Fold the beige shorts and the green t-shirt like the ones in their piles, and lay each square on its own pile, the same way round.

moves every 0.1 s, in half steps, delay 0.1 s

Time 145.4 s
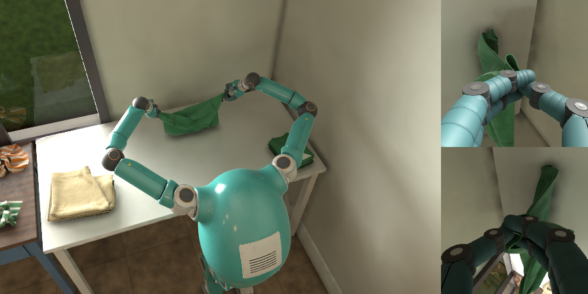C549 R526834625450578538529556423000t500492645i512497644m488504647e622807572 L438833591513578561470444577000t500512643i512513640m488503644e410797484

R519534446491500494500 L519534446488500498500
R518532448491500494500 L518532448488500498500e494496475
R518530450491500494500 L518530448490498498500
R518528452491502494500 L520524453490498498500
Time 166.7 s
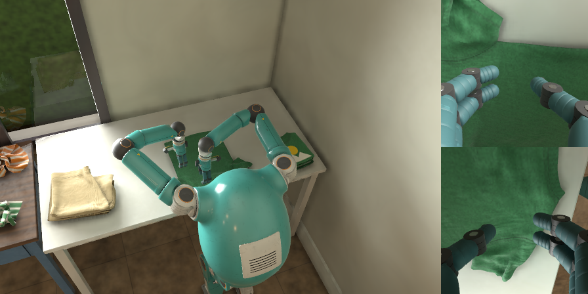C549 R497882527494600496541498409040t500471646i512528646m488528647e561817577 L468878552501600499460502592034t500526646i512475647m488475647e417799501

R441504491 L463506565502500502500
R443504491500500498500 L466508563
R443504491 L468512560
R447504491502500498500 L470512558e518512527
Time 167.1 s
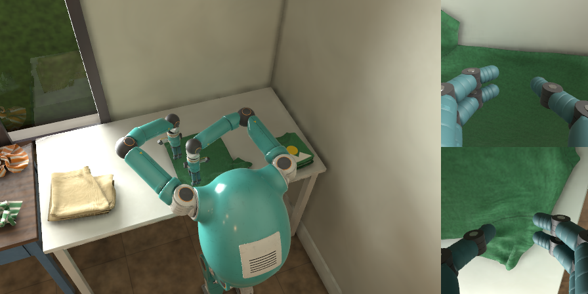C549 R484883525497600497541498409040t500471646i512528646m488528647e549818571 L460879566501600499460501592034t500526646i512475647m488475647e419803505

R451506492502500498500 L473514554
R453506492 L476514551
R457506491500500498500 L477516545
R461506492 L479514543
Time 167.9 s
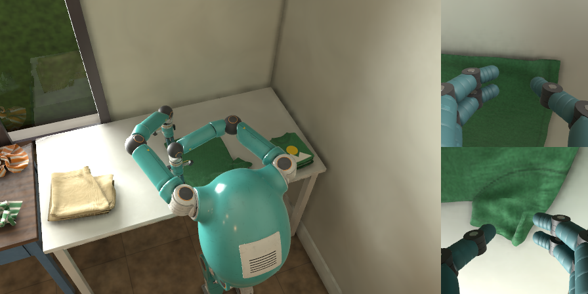C549 R466886522499600499541499409040t500471646i512528646m488528647e533820560 L451885585501600499460501592034t500526646i512475647m488475647e427811516

R477506494 L490510525
R480504497500500500500 L493510521500500502500
R482504497 L493510519
R483504495 L493510517
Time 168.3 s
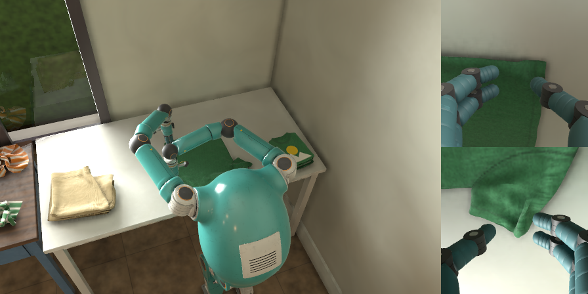C549 R461887521500600499541499409040t500471646i512528646m488528647e528821554 L448888591500600499460501592034t500526646i512475647m488475647e431815521

L494506511
hold
hold
hold
R500504500 L500502500
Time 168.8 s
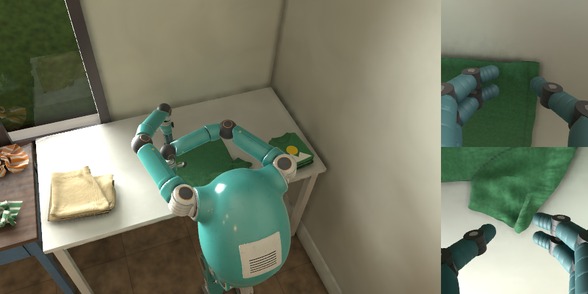C549 R460887521500600499541499409040t500471646i512528646m488528647e527821553 L448888593500600499460501592034t500526646i512475647m488475647e432816522

R502510502 L502506502
R502514502 L504510503
R504518503 L506514503
R504522501502500498500 L506518501502500500500
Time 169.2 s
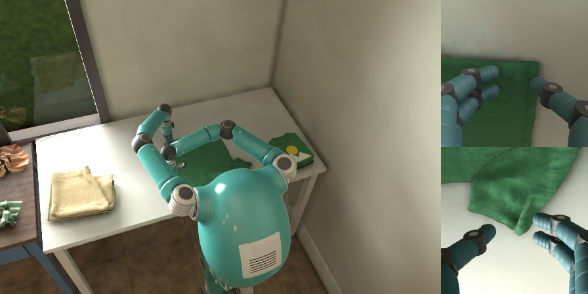C549 R460889521500600499541499409040t500471646i512528646m488528647e527822554 L448889593500600499460501591034t500526646i512475647m488475647e432816522

R504526501 L506522501
R502528500 L502522500
R502528500 L502522500
R500524500 L500518500
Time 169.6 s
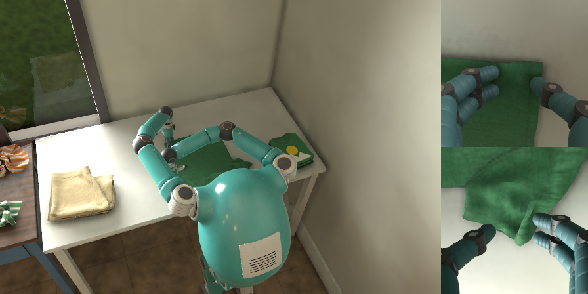C549 R461894521501600500541499409040t500471646i512528646m488528647e527825554 L449894593500600500460500591034t500526646i512475647m488475647e433818522

R500520500 L500516500
R500516502 L500512500
R500510500 L500508500
R500506500
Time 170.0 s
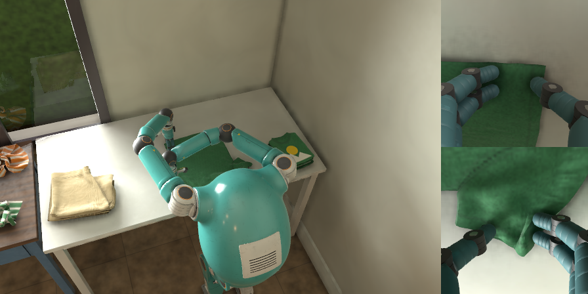C549 R461899521501600500541499409040t500471646i512528646m488528647e527828553 L449897593500600500460500591034t500526646i512475647m488475647e433820523

L500506500
R500506500500500500500
hold
Rt500504500i500496500m500496500 Lt500496500i500504500m500504500
R500504500500500500500t500505500 L500506498t500495500i500505500m500505500
Rt500505500i500496500m500496500 L501506496t500495500i500505500
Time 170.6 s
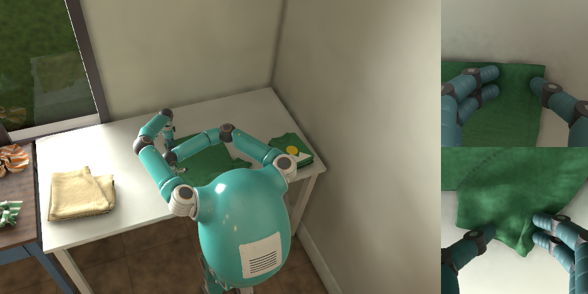C549 R461899521500600500540500409039t500471646i512527646m488527646e527828553 L449897593500600500460500591033t500526645i512476647m488475647e433820523

Rt500505500i500496500m500496500 L501506494t500495500i500505500m500505500
Rt500505500i500496500m500496500 L501506494t500495500i500505500m500505500
Rt500505500i500496500m500496500 L501506494t500495500i500505500
Rt500505500i500496500m500496500 L501506494t500495500i500505500m500505500
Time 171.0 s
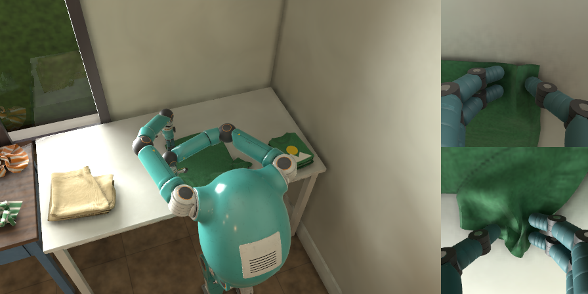C549 R461899521500600500541500409029t500477645i512523646m488523646e527828553 L450897593500600500460500591021t500519645i512481647m488481646e432820522

Rt500505500i500496500m500496500 L501506494t500496500i500505500m500504500
Rt500505500i500496500m500496500 L501506494t500496500i500505500m500504500
Rt500505500i500496500m500496500 L501506494t500496500i500505500m500504500
Rt500505500i500496500m500496500 L501506494t500496500i500505500m500504500
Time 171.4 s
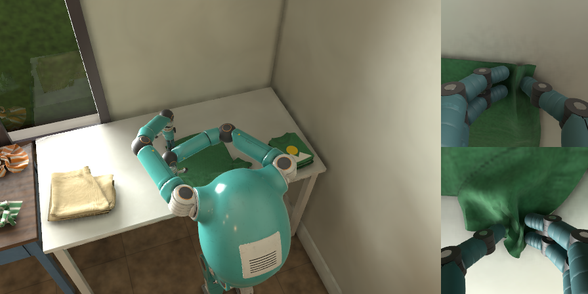C549 R461899521500600500541500409019t500482645i512519646m488518646e527828553 L450897591500600500460500591011t500514645i512487647m488486646e431819522

Rt500505500i500496500m500496500 L501506494t500496500i500505500m500504500
Rt500505500i500496500m500496500 L501506494t500496500i500506500m500504500
Rt500504500i500496500m500496500 Lt500496500m500504500
Rt500504500i500496500m500496500 Lt500495500i500506499m500505500
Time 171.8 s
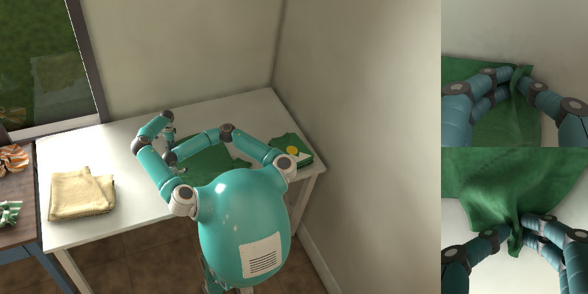C549 R461899521500600500541500409009t500487645i512514646m488514646e527827553 L451897590500600500460500591003t500511645i512492647m488490646e431819521

Rt500505500i500496500m500496500 Lt500500499i500507499m500505500
Ri500496500m500496500 Lm500506500
R500506500t500499500i500496500m500495500 Lt500500499i500507499m500506499
Rt500499500i500495500m500495500 Lt500499500i500502499m500506499
Ri500494500m500494500 Lt500495498i500506497m500505498
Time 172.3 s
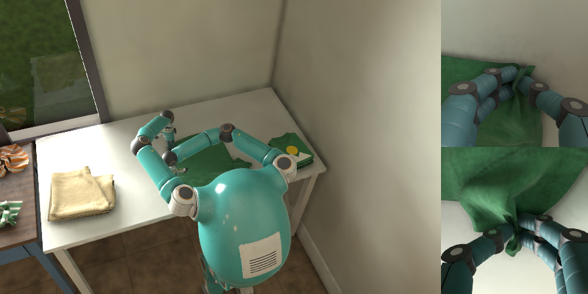C549 R461899521500600500540500409003t500490646i512511647m488510647e527827553 L451897590500600500460500591001t500512646i512496648m488494647e431819521

R500506502i500494500m500494500 Lt500484493i500514493m500512494
Ri500494499m500493499 Lt500475486i500521488m500520489
Ri500493499m500493499 Lt500472484i500523487m500521488
Ri500497499m500497499 Lt500473484
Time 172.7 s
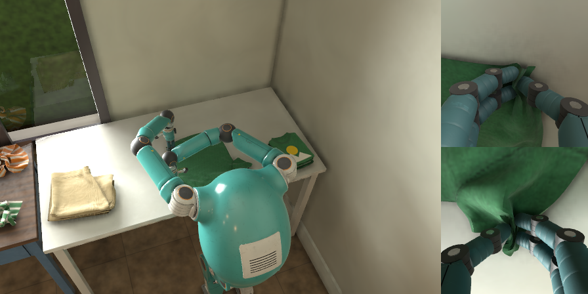C549 R461899521500600500541500409002t500488646i512508648m488506648e527827553 L451897590500600500460500591000t500511645i512496647m488497646e431819521

Rt500514494i500489495m500489495
Rt500524487i500482490m500481490
Rt500531482i500477487m500476486
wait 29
R502500502500500500500 L498504500
R502492502500500502500 L500500500500500502500
R502486502497500504500 L500496500499500504500
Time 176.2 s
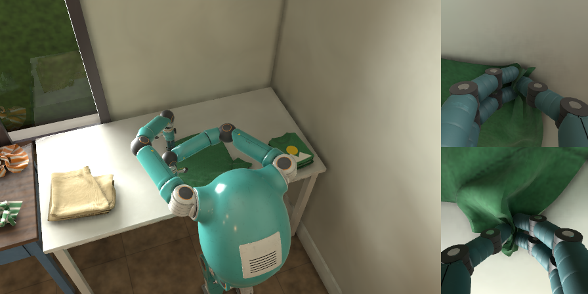C549 R461899521500600500541500409000t500488646i512506647m488505647e527827554 L451897590500600500460500591000t500510645i512497647m488498646e431819521

R504480501497500504500 L500494500499500506500
R506476501497500504500 L502492500499500506500
R508474503497500506500 L504490501499500506500
R509470506497500508500 L504488503499500508500
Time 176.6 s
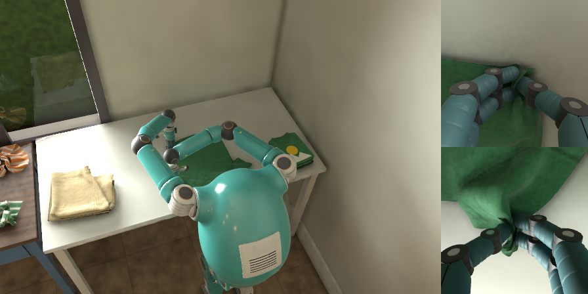C549 R462894522497600498541500409000t500488646i512506647m488505647e530825557 L451896590496600500460499591000t500510645i512497647m488498645e432817522

R512468504497500508500 L504486503501500508500
R514466504497500508500 L506484503500500510500
R517464507497500508500 L506484503498500512500
R526462512494500509500 L510484504498498512500
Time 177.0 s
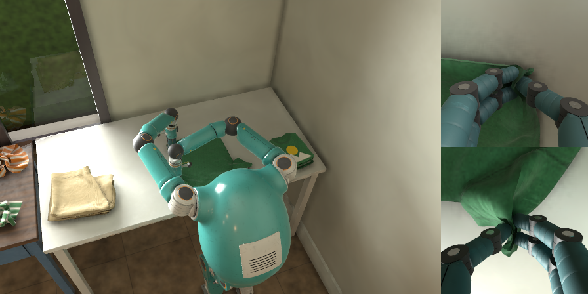C549 R464888522491600496541500409000t500488646i512506647m488505647e534822561 L451893591490599500460496591000t500510645i512497647m488498645e434815523

R534462516494500511500 L512482504498498512500
R540464518494500511500 L515482506498500514500e528482513
R544468517496500510500e557482535 L515484506500500514500e532482515
R546472519494500509500e561484534 L517486507500500514500
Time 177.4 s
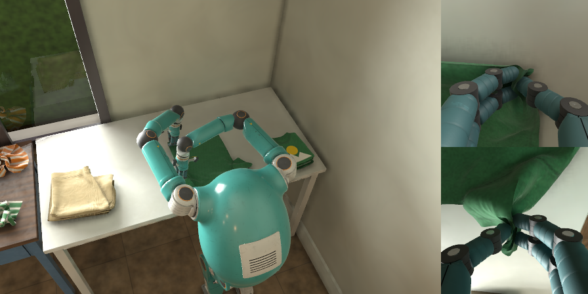C549 R470879525484598493541500409000t500488646i512506647m488505647e544819568 L454889591481598498459494591000t500510645i512497647m488498645e439812526

R547476522494500511500 L517486507498498514500
R549484522494500509500 L517492507498498514500
R549484522496500510500 L517492509498500512500
R546492519496500510500 L515496506498500512500
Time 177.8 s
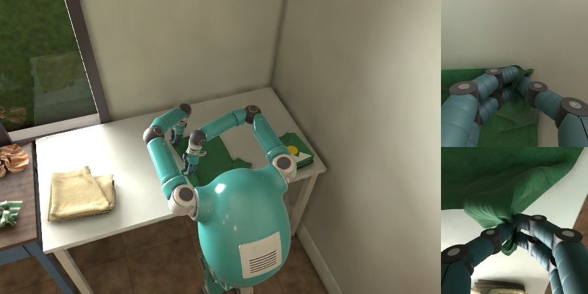C549 R480874530476596489541500409000t500488646i512506647m488505647e558817576 L457886593471596497459491591000t500510645i512497647m488498645e445810529

R542498517494500509500 L515498506500498512500
R538502516495500507500 L515500506500498510500
R534502516497500506500 L511502506498500510500
R528504513497500506500 L509502506499500508500
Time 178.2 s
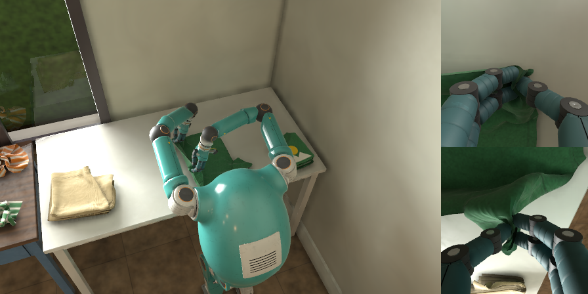C549 R489873534469594486541500409000t500488646i512506647m488505647e572819580 L460885594463593496460488591000t500510645i512497647m488498645e452810532

R525504510497500506500 L510502504499500506500
R523504510497500504500 L508500503499498506500
R519504509499500504500 L506500503
R517506509499500504500 L504502503499500504500
